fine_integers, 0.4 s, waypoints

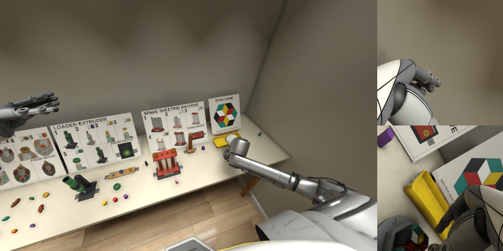R 537 -460 67, 4 -47 -88, 100 -1 5, 9, tips 16 33 134, 17 68 136, 7 47 74, -11 44 68. L 598 288 516, 44 -90 -1, -89 -44 12, 104, tips 9 10 133, 25 -112 135, 7 -113 135, -11 -113 131. Base. Camera 134 -25 730, 71 -23 -67, -30 -95 0
53744,-45979,6731,19528,19124,-4363,863,1563,3277,13416,1696,6849,13580,737,4671,7421,-1069,4365,6825,59811,28818,51624,15720,-8532,14448,10370,877,989,13310,2491,-11247,13484,651,-11254,13532,-1137,-11324,13129,0,0,0

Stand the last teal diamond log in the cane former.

54968,-50631,9136,18717,19723,-4278,778,1560,3310,13428,1596,6849,13580,662,4628,7901,-1067,4365,7105,59817,28858,51611,15717,-8537,14452,10370,877,989,13310,2492,-11247,13484,651,-11254,13532,-1137,-11324,13129,7,7,-1
